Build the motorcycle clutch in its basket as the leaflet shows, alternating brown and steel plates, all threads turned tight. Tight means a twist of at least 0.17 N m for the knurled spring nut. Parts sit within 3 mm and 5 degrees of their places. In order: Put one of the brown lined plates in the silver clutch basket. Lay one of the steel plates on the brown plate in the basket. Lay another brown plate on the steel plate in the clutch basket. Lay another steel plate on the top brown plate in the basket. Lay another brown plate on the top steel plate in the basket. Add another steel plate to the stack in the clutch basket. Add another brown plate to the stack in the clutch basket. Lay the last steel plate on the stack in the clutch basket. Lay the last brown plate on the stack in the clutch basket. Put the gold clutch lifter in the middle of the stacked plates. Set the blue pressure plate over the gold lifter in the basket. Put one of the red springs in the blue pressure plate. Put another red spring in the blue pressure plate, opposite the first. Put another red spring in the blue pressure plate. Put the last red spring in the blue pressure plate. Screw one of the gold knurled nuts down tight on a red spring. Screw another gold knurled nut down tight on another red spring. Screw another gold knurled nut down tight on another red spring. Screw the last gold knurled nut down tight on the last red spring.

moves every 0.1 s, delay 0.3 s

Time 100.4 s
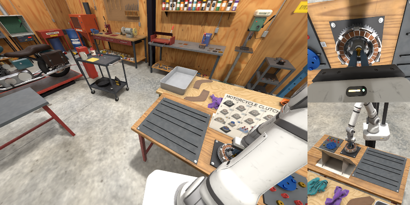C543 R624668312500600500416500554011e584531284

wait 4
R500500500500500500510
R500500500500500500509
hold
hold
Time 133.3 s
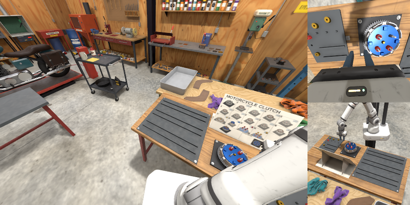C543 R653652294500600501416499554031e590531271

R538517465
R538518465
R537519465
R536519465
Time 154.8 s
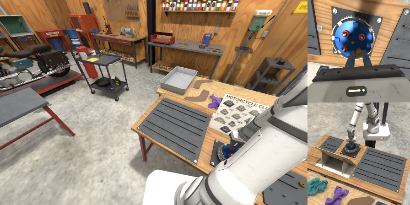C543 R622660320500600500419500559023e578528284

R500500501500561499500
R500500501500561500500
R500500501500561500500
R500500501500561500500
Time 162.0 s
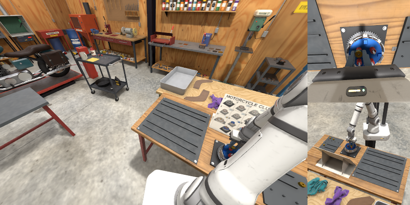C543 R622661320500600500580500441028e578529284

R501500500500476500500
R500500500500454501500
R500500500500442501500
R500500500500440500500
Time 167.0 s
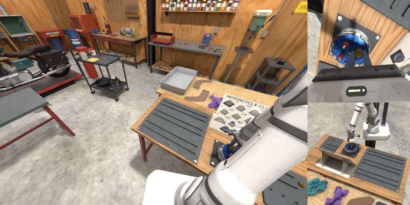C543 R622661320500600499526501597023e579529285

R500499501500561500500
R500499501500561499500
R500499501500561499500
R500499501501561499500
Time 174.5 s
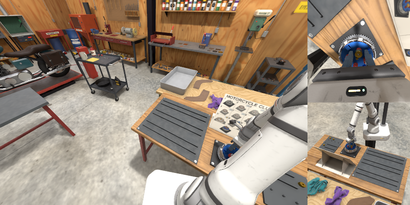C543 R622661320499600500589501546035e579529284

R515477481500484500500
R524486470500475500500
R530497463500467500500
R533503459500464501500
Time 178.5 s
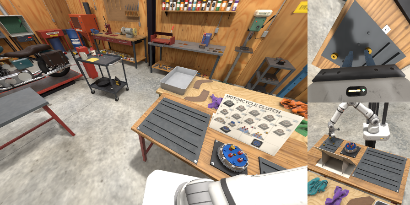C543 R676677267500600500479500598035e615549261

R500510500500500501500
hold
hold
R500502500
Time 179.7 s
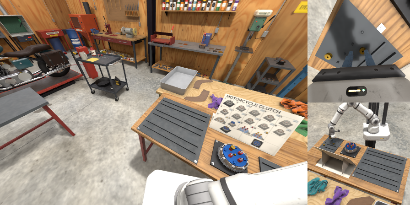C543 R676678275500600498479501598035e615550266

R500514499
R500508500
hold
hold
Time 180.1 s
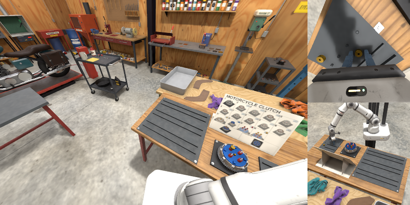C543 R676683276500600498479502598035e618553267

R500506500499500500465
hold
hold
R500506498
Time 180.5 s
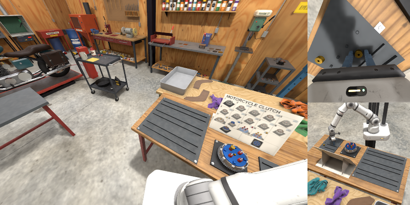C543 R676683276500600499479501598035e619553267

hold
hold
hold
R499506498499500501500
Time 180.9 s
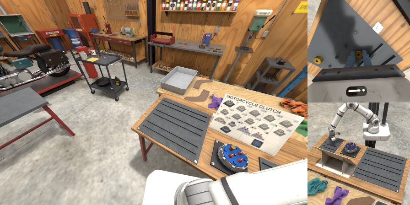C543 R676683276500600500479500598023e618553267

hold
hold
R499496498
R497487499499499500500
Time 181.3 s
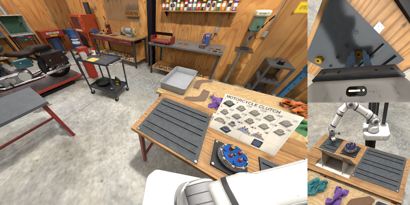C543 R676683276500600500479500598022e619553267

R494477503499491500500
R490473506500481500500
R487475508500470500500
R483479509500462501500
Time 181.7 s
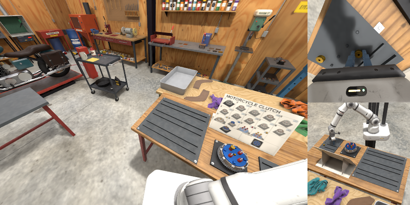C543 R675680276500600499477501597022e615549267

R480481511500458501500
R480482511500457501500
R479483511500457500500
R479483512500457500500
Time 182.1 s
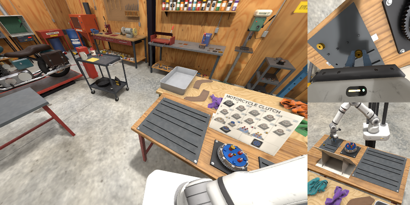C543 R669670279500600499436501577022e607542268

R479484512500457501500
R478486512500456501500
R477489512500456501500
R477490513500457501500
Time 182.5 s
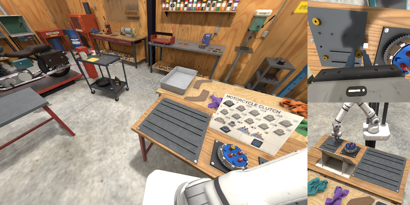C543 R660663284502600499403502525022e598535269

R477491513500457501500
R477493513501457500500
R476495513501457500500
R475496514500457500500
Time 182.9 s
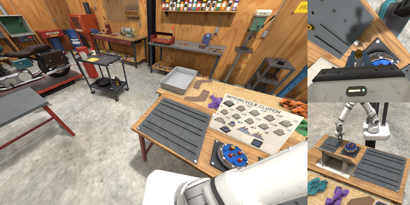C543 R649658290501600499411501455022e590531271

R475498514500456501500
R475499514500456501500
R474500514500457501500
R475501514500458500500
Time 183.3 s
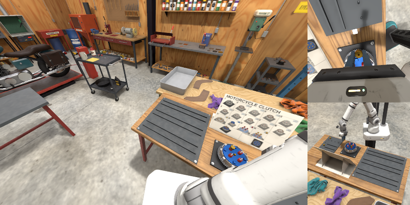C543 R639656296501600501455501411022e583527272

R478501512500462500500
R482501510500469501500
R489500506501482501500
hold
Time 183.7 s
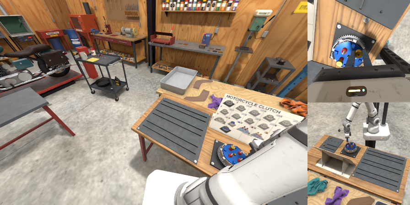C543 R630657301501600501507501400022e577525274

hold
hold
R500504500499500500500
R500508500
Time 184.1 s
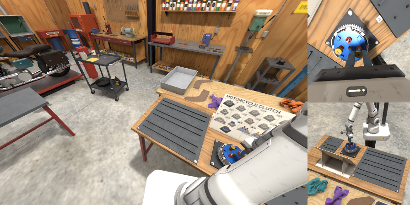C543 R626657303500600502529502404022e576525274

R501511500499500500500
R501511500
R500507500
hold
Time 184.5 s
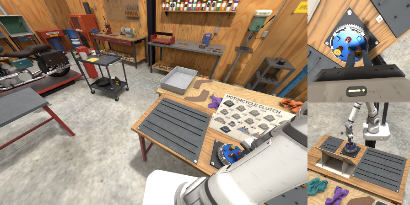C543 R626659303500600501529501404023e578526275

R500502499
hold
R500502499499504500500
R500502499499523499500
R500502499499544499500
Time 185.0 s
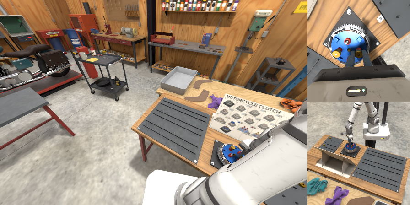C543 R626661303500600500529500404022e580527276

R500502499499555500500
R500502499500558500500
R500502499499558500500
R500502499499558500500
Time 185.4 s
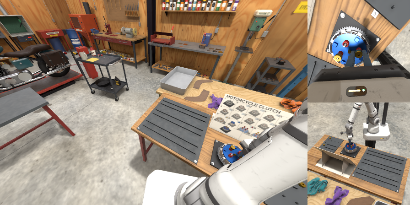C543 R626661303500600500478500403022e579527276

R500502499500558500500
R500502498500558500500
R500502498499558500500
R500502498499558500500
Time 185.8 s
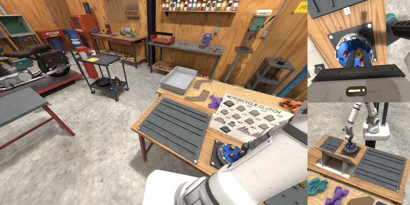C543 R626661303500600500418500442022e580527276

R500502498500558500500
R500502499500559500500
R499502499499559500500
R499502499499558500500
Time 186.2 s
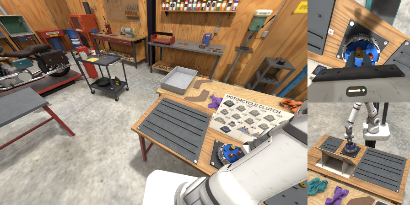C543 R626661303500600500402500521022e580527276

R499502499500558500500
R499502499500558500500
R499502499500558500500
R499502500500558500500
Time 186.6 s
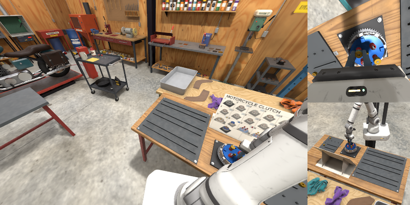C543 R626661303500600501450499587022e580527276

R499502500500558500500
R499502500500558500500
R499502500500558500500
R499502500500558500500
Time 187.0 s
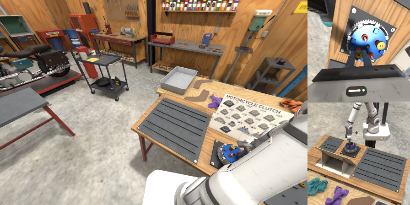C543 R626661303500600501530499595022e580527276

R500501500500558500500
R500501501500558500500
R500501501500558499500
R500501501499559499500
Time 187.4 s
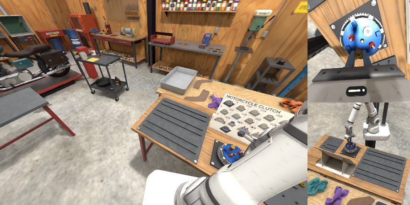C543 R626661303500600501591500542022e580527276

R500501501499559500500
R501501501500554499510
R501501501500535499509
hold
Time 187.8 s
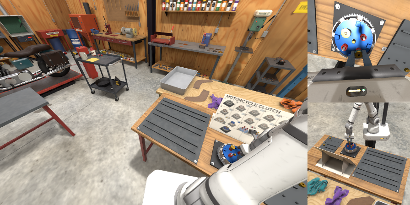C543 R626661303500600500592500460022e580527277

hold
R500500500500496500500
R500500500500476500500
R500500500500454500500
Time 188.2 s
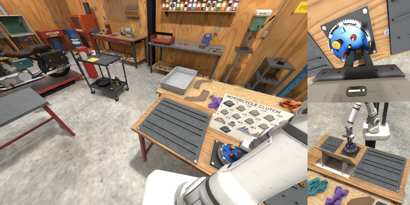C543 R626662303500600500568499427031e580527277

R500500500500443500500
R500499500500440500500
R500499500500440501500
R500500500500440501500
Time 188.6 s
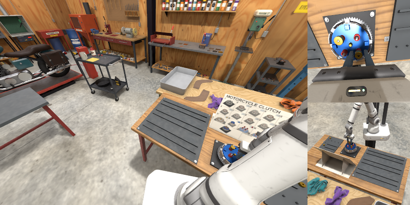C543 R626662303501600500593499463031e580527277

R500500500500440500500
R500500500500440500500
R500500500500440501500
R500500500500440501500
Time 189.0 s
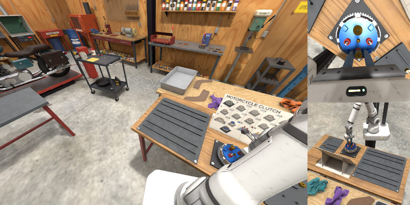C543 R626662303500600500588500547031e580527276

R500500500500440500500
R499499500500439500500
R500499500500439500500
R500500500500440501500
